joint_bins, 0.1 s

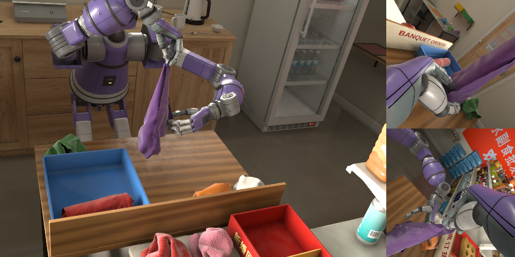R joints 146 12 -62 68 105 -87 -32, 520 67 431, 31 1 -95, -4 100 0, 0, tips 13 46 124, 24 47 124, 2 51 128, -13 47 122. L joints 100 56 -65 88 144 -61 14, 516 114 207, -54 -80 -26, -84 51 15, 29, tips 15 -25 125, 21 -68 126, 4 -68 126, -13 -68 122. Torso joints 340. Base. Camera 1634 -404 927, -75 41 -52, 39 91 16

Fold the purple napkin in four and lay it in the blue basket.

128 128 128 128 128 128 128 0 128 128 128 128 128 128 128 128 128 128 128 128 128 128 128 128 128 128 128 76 128 128 128 128 128 128 128 128 128 128 128 128 128 128 128 128
